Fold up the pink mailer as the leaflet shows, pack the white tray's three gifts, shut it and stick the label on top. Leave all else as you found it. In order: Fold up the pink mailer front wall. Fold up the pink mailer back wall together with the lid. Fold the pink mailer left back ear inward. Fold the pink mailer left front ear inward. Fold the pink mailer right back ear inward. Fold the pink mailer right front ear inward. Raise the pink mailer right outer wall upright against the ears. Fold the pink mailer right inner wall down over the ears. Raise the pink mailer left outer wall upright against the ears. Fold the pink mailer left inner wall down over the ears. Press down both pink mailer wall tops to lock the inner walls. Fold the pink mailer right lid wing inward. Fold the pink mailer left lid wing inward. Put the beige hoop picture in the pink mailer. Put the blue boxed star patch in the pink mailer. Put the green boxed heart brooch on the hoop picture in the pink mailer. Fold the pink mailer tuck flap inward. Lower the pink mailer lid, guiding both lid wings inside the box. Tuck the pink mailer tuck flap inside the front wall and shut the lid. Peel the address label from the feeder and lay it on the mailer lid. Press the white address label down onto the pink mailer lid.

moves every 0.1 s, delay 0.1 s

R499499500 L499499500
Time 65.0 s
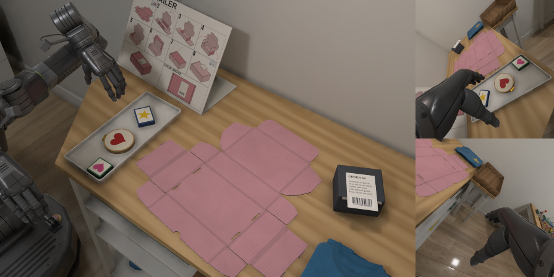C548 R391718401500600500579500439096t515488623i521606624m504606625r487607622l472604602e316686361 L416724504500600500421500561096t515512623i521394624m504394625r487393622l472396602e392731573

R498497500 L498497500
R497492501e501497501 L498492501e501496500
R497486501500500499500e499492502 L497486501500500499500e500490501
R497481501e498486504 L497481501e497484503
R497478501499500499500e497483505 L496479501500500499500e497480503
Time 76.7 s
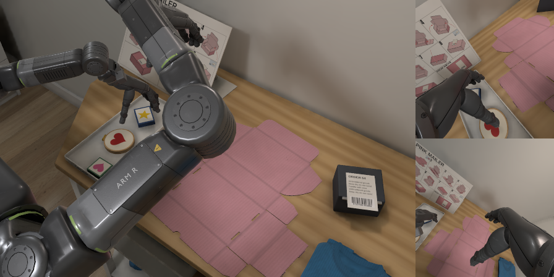C548 R475653456500600500568500573096t515488623i521606624m504606625r487607622l472604602e494623369 L448737487499596474419484444096t515512623i521394624m504394625r487393622l472396602e352694479

L527509483510509503500e530488503
L523507486510508503500e527488502
L519506489510508503500e524488501
L516505491509507503500e521489501
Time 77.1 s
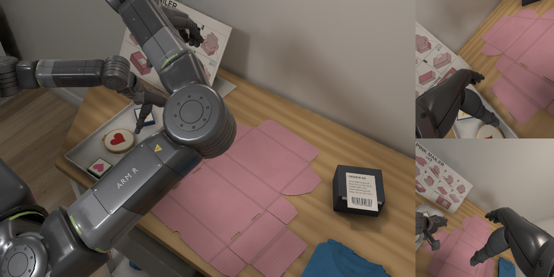C548 R475653456500600500568500573096t515488623i521606624m504606625r487607622l472604602e494623369 L459742481491599490412487453096t515512623i521394624m504394625r487393622l472396602e363689480

L513503493508506502500e518491500
L511502494507506501500e515491500
L508501496506505501500e512491500
L505501498505503501500e509494500
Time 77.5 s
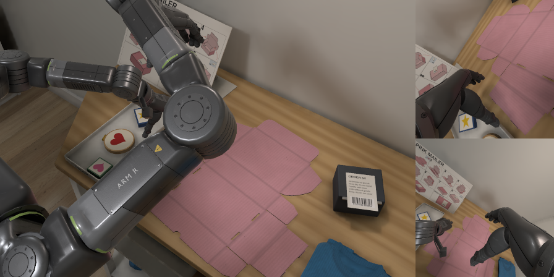C548 R475653456500600500568500573096t515488623i521606624m504606625r487607622l472604602e494623369 L464743480488599501409489460096t515512623i521394624m504394625r487393622l472396602e369685480

L503500498503502501500e506496500
hold
hold
L500498499
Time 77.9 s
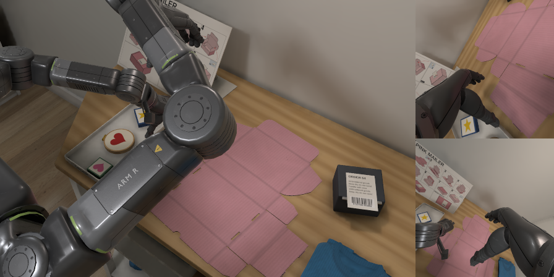C548 R475653456500600500568500573096t515488623i521606624m504606625r487607622l472604602e494623369 L465744479487599503409489461096t515512623i521394624m504394625r487393622l472396602e371684480

hold
hold
L500499499
hold
L500498498
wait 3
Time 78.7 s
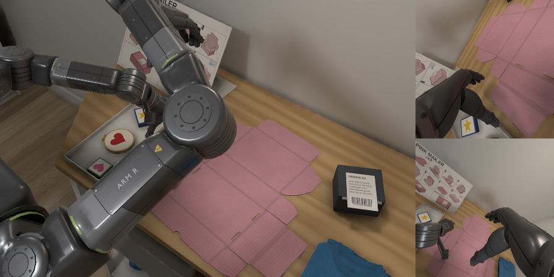C548 R475653456500600500568500573096t515488623i521606624m504606625r487607622l472604602e494623369 L465743479487599503409489461096t515512623i521394624m504394625r487393622l472396602e371684480

hold
R499500499500500501500
R496502499501500504500
R492505500502500508500e503504500
R488508501502500513500e505506498
R484511502503500518500e507510498 L499499499501500500500
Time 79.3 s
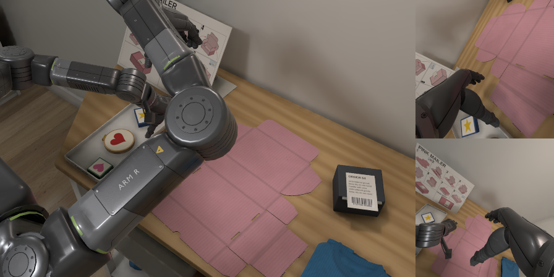C548 R472655457493600501568504573096t515488623i521606624m504606625r487607622l472604602e495625369 L465743479487599503409489461096t515512623i521394624m504394625r487393622l472396602e371684480

R480512502503501523500e509514497
R476511502504502527500e511517496
R473507502504504532500e512519495
R470503502504505537500e513521493
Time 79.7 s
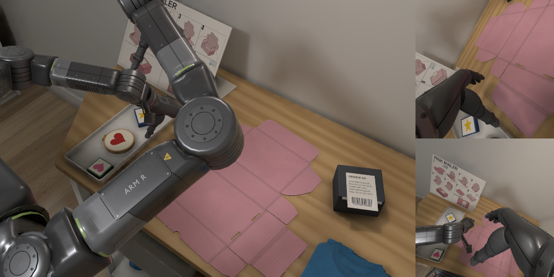C548 R463659458460592506565523573096t515488623i521606624m504606625r487607622l472604602e499631367 L465743479487599504409489461096t515512623i521394624m504394625r487393622l472396602e371684480

R470498501503507541500e513523493
R471491501502509545500e514526490 L500499499
R476483501500512550500e514528489
R485475502498514553500e514532487
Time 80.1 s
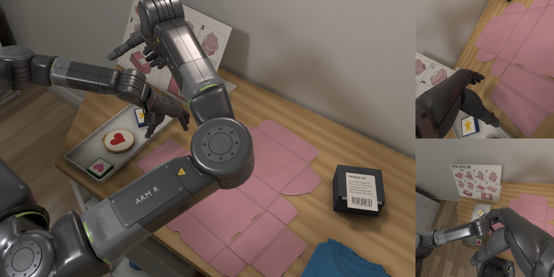C548 R448655460413547516545560566096t515488623i521606624m504606625r487607622l472604602e505641363 L465743479487599504409489461096t515512623i521394624m504394625r487393622l472396602e371684480

R495468503496516557500e513532486
R509464504493517559500e512534484
R525463505491519562500e511534482
R542466506488520564500e510535479
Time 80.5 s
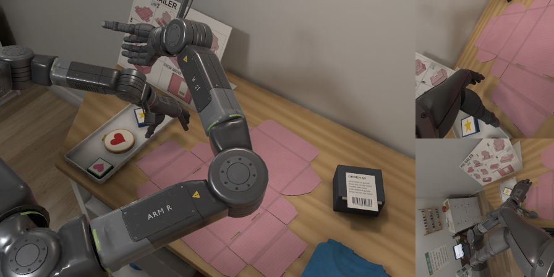C548 R449641462408483535505584555096t515488623i521606624m504606625r487607622l472604602e510654357 L465743479487599504409489461096t515512623i521394624m504394625r487393622l472396602e371684480

R559473506486521566500e508535478
R574483506485521567500e506534477
R590498504484522570500e505533473
R601517500483523571500
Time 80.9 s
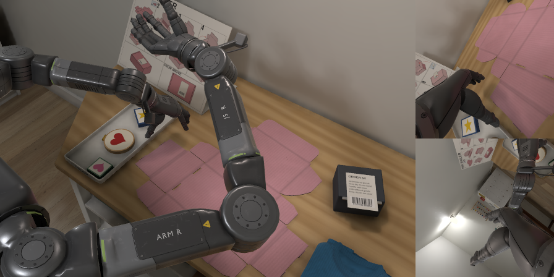C548 R481630467478430568438564546096t515488623i521606624m504606625r487607622l472604602e513667347 L465743479487599504409489461096t515512623i521394624m504394625r487393622l472396602e371684480

R606536493483524571500
R602554485483524569500
R594571476483524568500
R583584467484524567500e496524470
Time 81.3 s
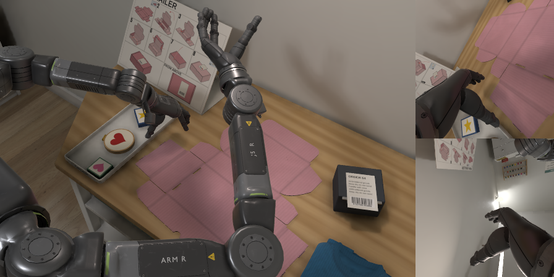C548 R526652463558470576421503562096t515488623i521606624m504606625r487607622l472604602e513678335 L465743479487599504409489461096t515512623i521394624m504394625r487393622l472396602e371684480

R567592459484524565500e495523471
R549595453484523561500e494520472
R533595448485523558500e494516472
R520590444485523554500e493513474
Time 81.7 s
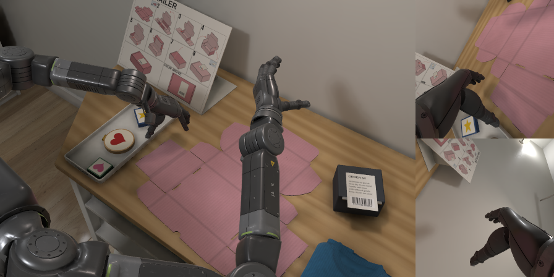C548 R548688447575538555455468583096t515488623i521606624m504606625r487607622l472604602e511686323 L465743479487599504409489461096t515512623i521394624m504394625r487393622l472396602e371684480

R510582442485523549500e493511477
R504570443485522542500e494509480
R500559446485520535500e495507484
R499547450485518529500e495506488
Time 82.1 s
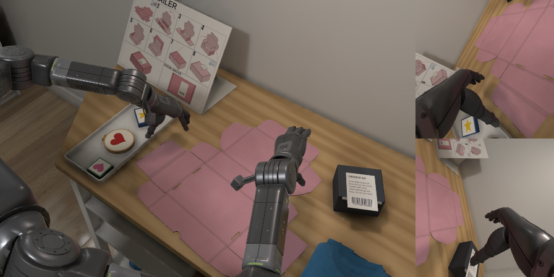C548 R552722423544587521505474596096t515488623i521606624m504606625r487607622l472604602e508690314 L465743479487599504409489461096t515512623i521394624m504394625r487393622l472396602e371684480

R500538454486516523500e496505491
R500530460488514518500e496505493
R499524465489511515500e497504495
R499516472491509512500e498503496
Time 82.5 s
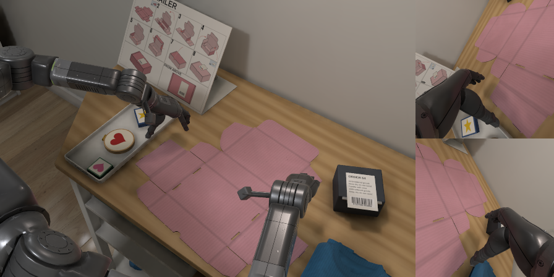C548 R551739402514599495532500595096t515488623i521606624m504606625r487607622l472604602e507691310 L465743479487599504409489461096t515512623i521394624m504394625r487393622l472396602e371684480

R498512479493506508500e499503498
R498508485495505505500
R498503492
R499500497499501501500
